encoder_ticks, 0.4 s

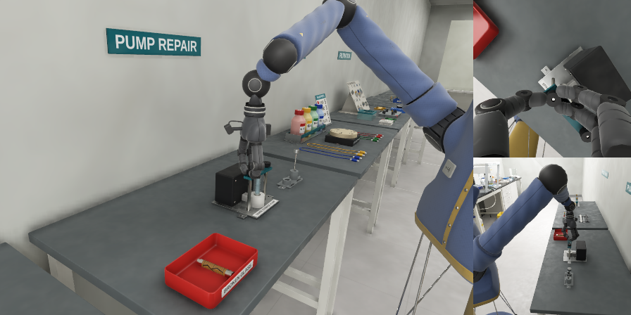R joints 135 13 -127 102 -57 38 -112, 739 5 947, 0 1 -100, 31 -95 -1, 12, tips 0 -19 158, 15 16 159, -15 15 159. Torso joints 465. Camera 715 890 1289, 7 -95 -31, -100 -9 4
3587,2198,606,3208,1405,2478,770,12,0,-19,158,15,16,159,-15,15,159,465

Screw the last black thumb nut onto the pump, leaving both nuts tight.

3539,2221,674,3191,1316,2454,1282,0,0,0,146,15,-1,150,-15,-1,150,464
